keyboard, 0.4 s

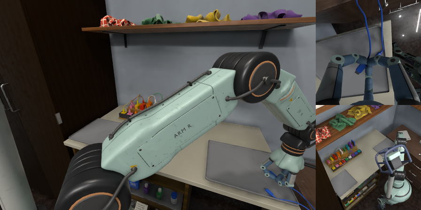R 469 499 398, 0 100 0, -90 0 -43, 4, tips 0 -12 133, 2 3 133, -11 8 131. Base. Camera 551, 0 40 92, 100 0 0

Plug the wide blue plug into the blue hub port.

> r3 x4 index 1 0 0
